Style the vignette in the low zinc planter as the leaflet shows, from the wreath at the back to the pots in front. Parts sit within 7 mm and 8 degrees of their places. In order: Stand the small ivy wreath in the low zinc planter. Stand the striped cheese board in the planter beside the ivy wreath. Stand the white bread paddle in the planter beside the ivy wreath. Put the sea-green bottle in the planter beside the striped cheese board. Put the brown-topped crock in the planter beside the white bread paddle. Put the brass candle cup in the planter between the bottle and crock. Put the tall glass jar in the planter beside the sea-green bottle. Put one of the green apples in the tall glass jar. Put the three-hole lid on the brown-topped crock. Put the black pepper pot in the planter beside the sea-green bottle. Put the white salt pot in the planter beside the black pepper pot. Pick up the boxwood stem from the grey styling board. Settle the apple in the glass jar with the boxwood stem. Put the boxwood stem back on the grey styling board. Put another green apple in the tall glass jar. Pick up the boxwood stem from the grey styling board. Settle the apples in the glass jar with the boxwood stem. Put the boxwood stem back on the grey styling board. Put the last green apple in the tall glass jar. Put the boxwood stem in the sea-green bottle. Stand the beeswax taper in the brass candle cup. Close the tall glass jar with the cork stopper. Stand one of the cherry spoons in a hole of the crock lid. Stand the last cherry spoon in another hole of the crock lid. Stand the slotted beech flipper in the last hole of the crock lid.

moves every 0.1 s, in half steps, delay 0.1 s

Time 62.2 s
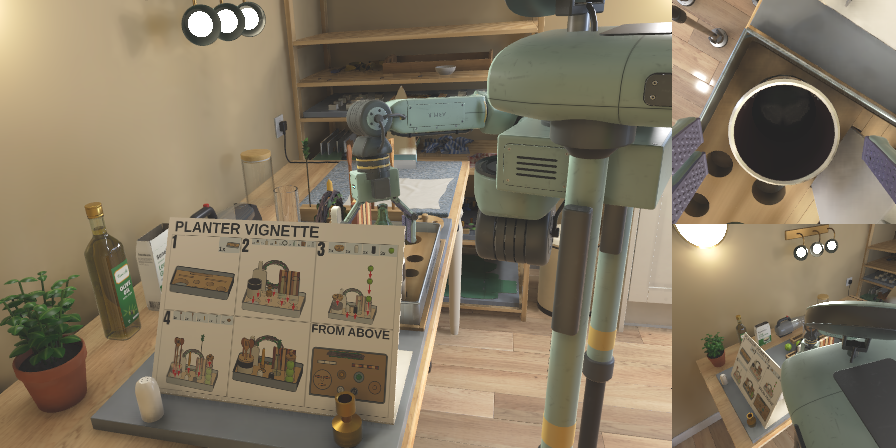C522 R516610506503599488403500475107e600562540

R484390477506494502460
R479394467506494502463
R470408454504494501500e448438485
R464422442504494501500e426460499
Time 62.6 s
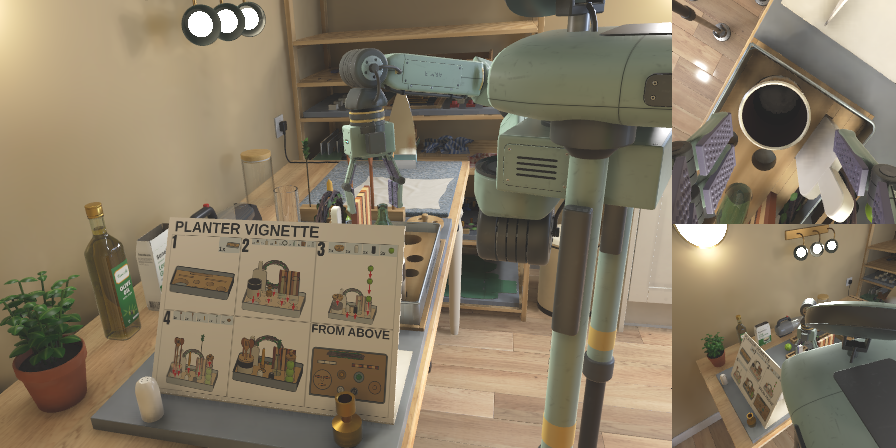C522 R513587502502600492404500471071e594549537

R455446430506494502500e411468501
R448466420506494502500e391480505
R442484409506496502500e374492506
R442494406505496503500e367496498
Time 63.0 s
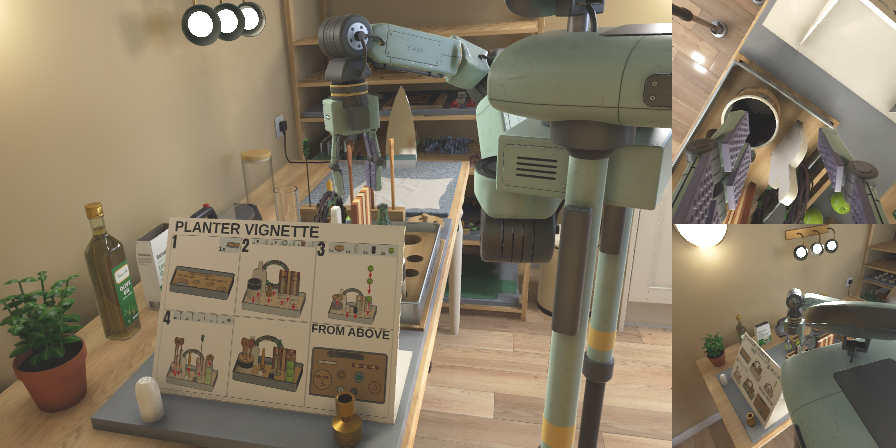C522 R504575488502600497405500467052e576542536

R446500414505494503500e377500491
R451500425503494502500e387506485
R460502440503496502500e412502480
R470502454e434504483
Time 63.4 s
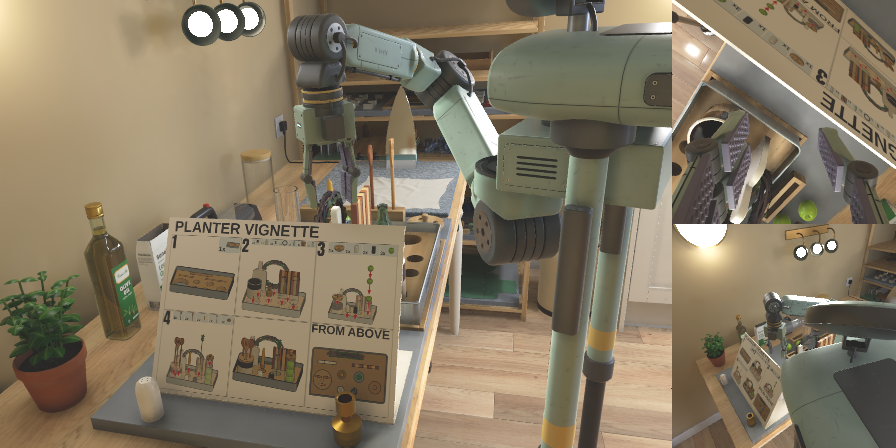C522 R493574470501600501407501464052e549541534

R484500463501498503500e446510488
R492500466501498503500e461504486
R500500450503498502500e459494478
R507500428503496502500e441494466
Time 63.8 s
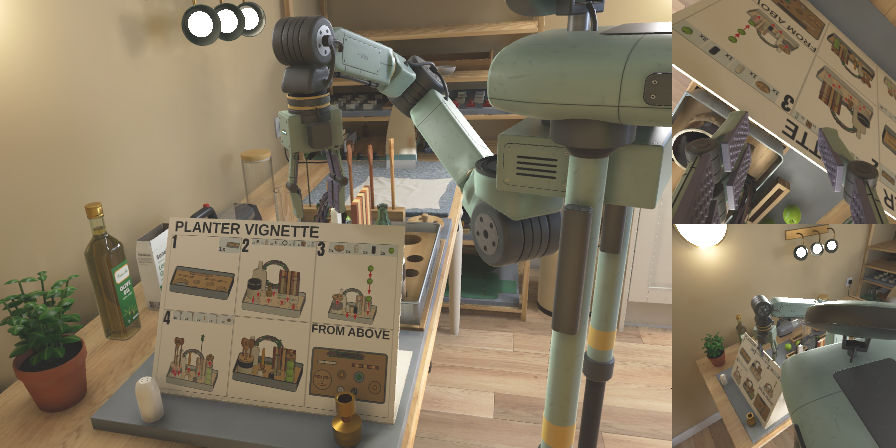C522 R489574461499600502407500462052e537542530

R511500407505494503500e432484450
R513502396505494503500e420484435
R515508397505496503500e425484432
R515518402505496503500e422496429
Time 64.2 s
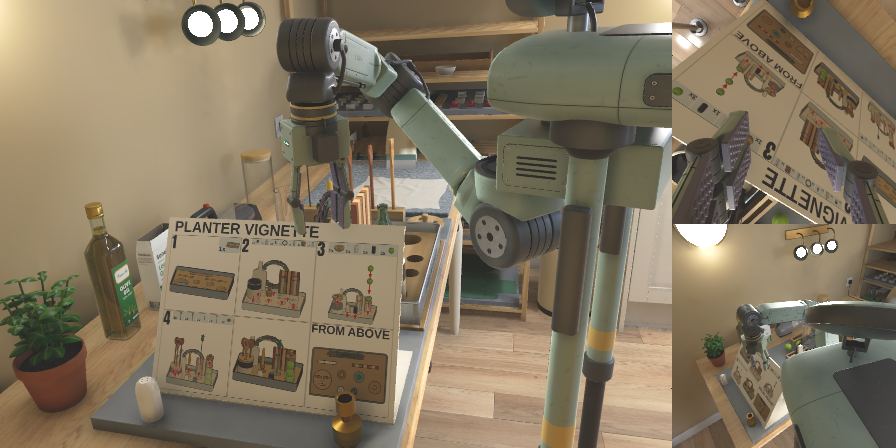C522 R491574442497600506409500459052e523539520

R513538415505494503500e435500435
R512558424503494502500e436516441
R508582438503494502500e437532451
R505596453503494502500e447532460
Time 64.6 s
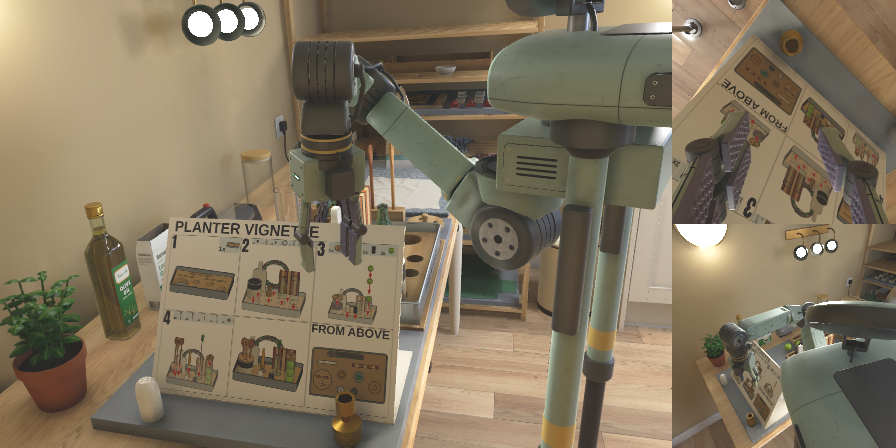C522 R494581424495599511410500456052e509539505

R505606467505494503500e462524470
R504606479505494503500e458542477
R503604485503496502500e451564484
R501594491e462556489
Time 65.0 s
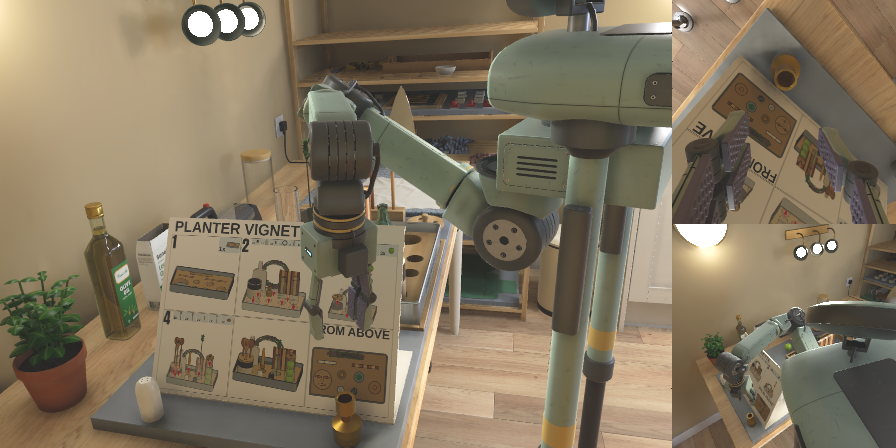C522 R496603416492599515412500452052e498546497

R501576496500498500500e478536493
R501556498e488522497
R500540500e493516500
R500526500499500502500e496510499
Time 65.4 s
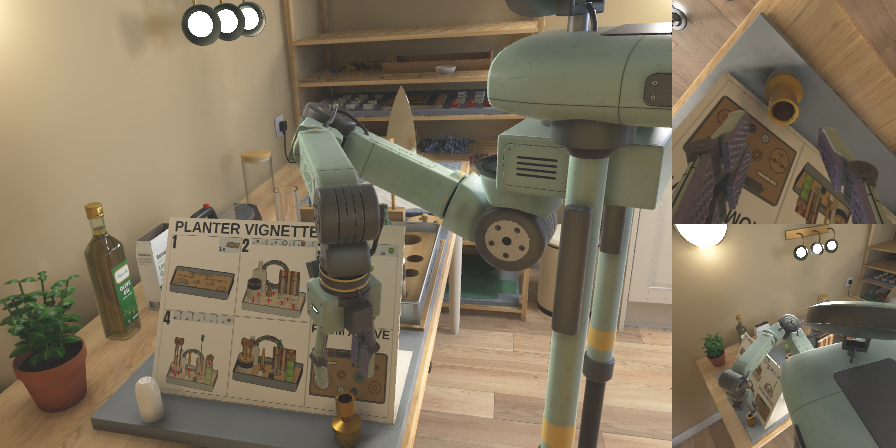C522 R496620414492598516413501451052e492555495

R500512500
hold
hold
hold
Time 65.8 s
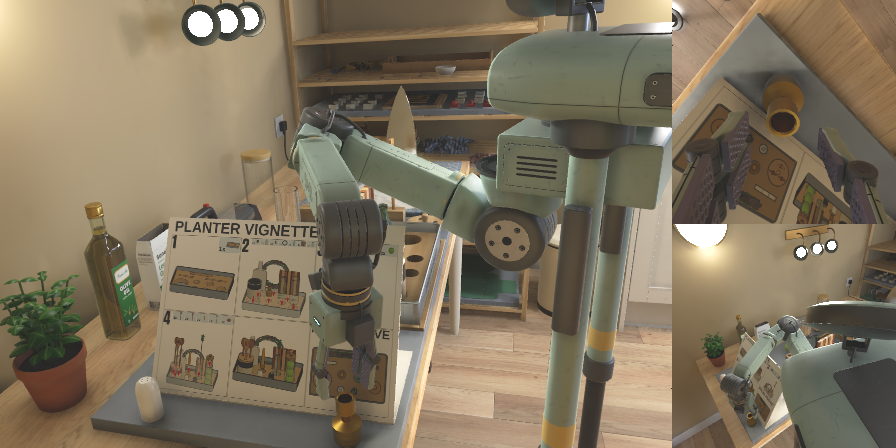C522 R496623414491598515413500451052e492556495

hold
R499510502
R501524503
R502538501
R503544499
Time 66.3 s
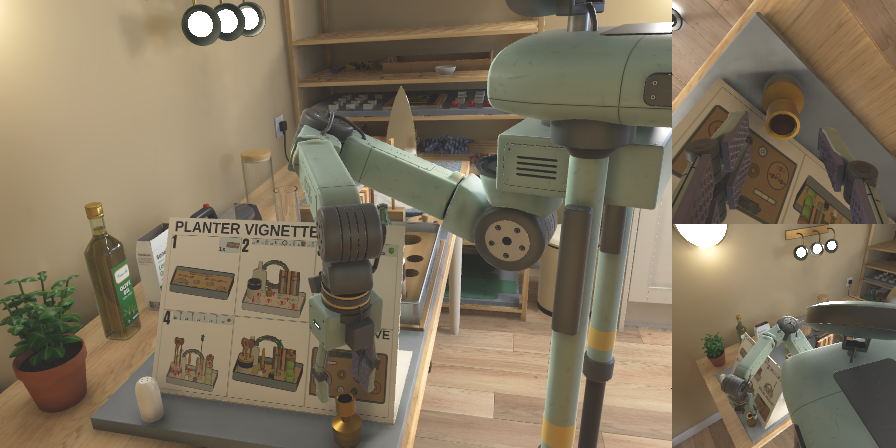C522 R496626415491598515413500451052e491557495

R500536500
R500524500
hold
hold
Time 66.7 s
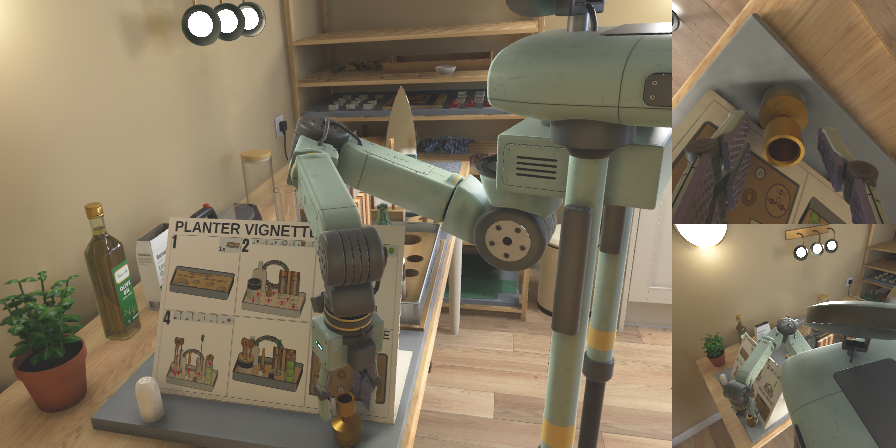C522 R496633415491598515413500451052e490560494

hold
R499500502500500500463
hold
hold
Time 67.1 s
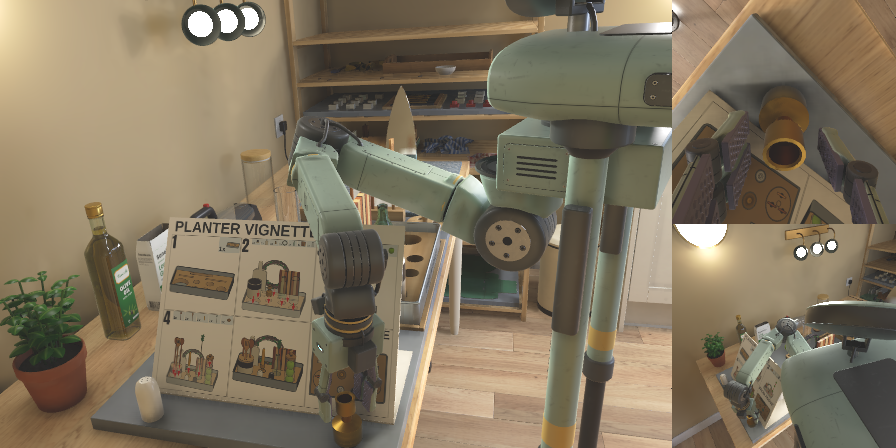C522 R496633415491598515413500451050e490560494

hold
hold
hold
hold
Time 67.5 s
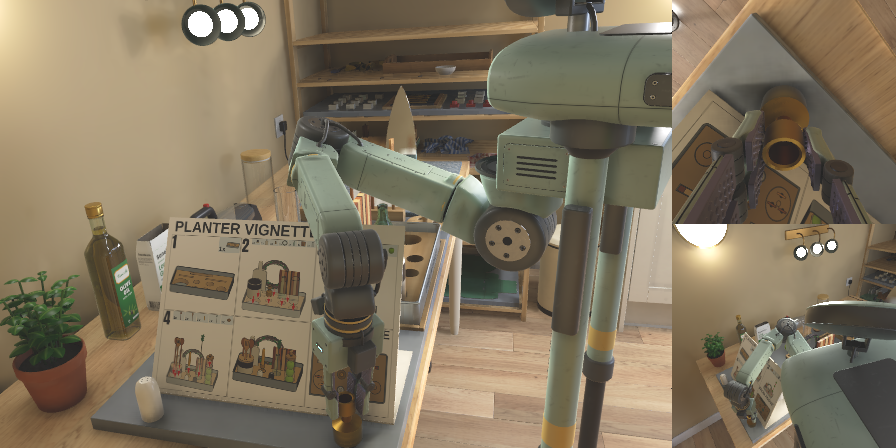C522 R496633415491598515413500451029e490560494

hold
hold
hold
hold
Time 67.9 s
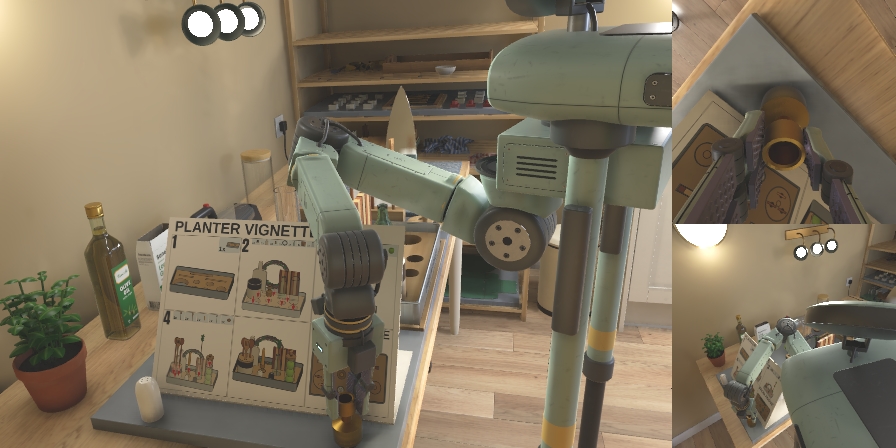C522 R496633415491598515413500451028e490560494

hold
R500488500
R500474500
R500448500
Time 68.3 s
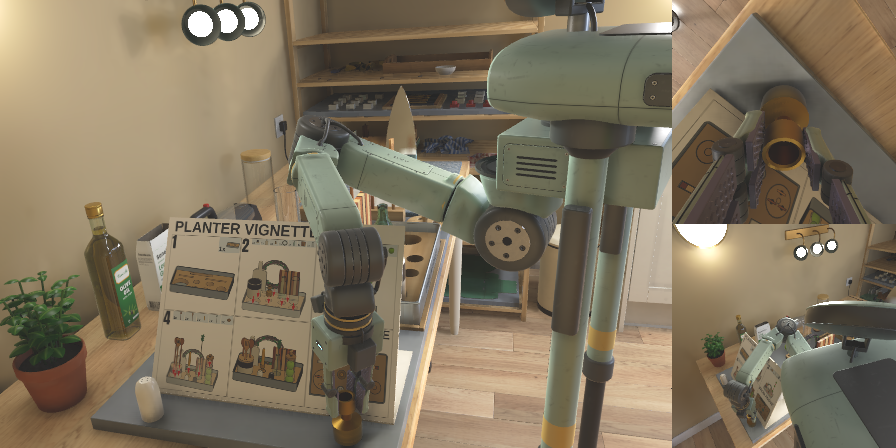C522 R496632415491598515413500451028e490559494

R500424500e514474504
R499402502e519468508
R497394505500500500500e523462508
R494388508499500502500e527460510
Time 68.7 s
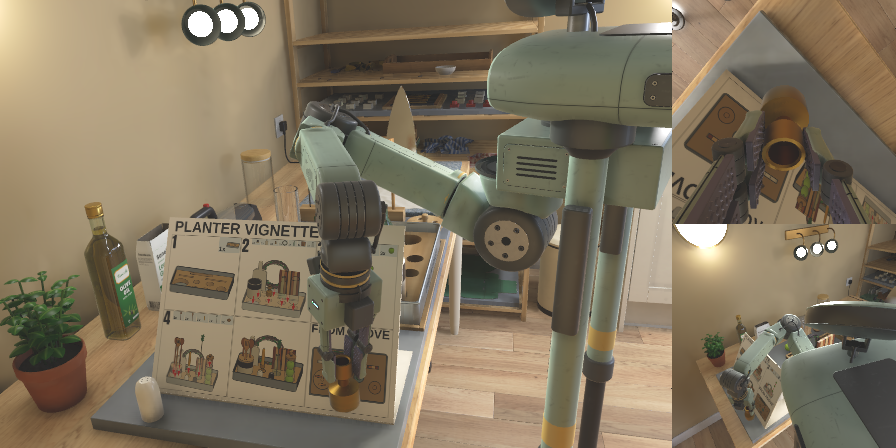C522 R496615415491599515413499451028e493554496

R493388510498498503500e527462510
R490388515498498503500e528464512
R487390520498500503500e527468513
R481394528498500503500e528474516
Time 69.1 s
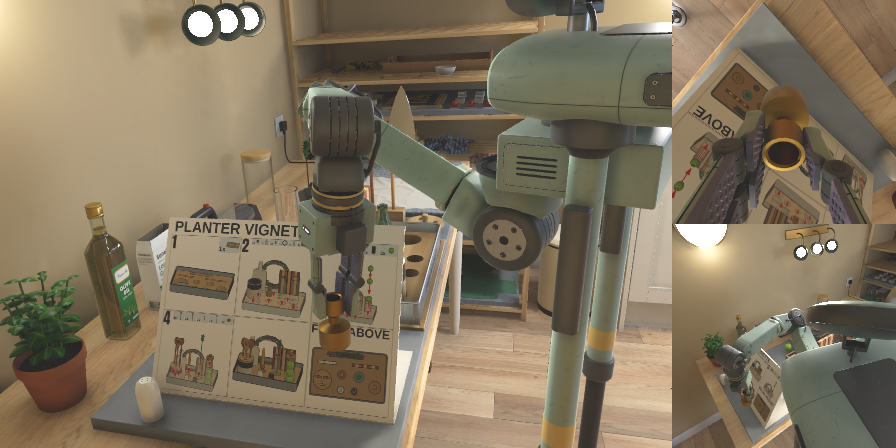C522 R494591418489599513413497450028e499546499

R476396537497500505500e528478519
R470408549498500506500e527488528
R465424561498500506500e524498533
R456444574498500503500e529508543
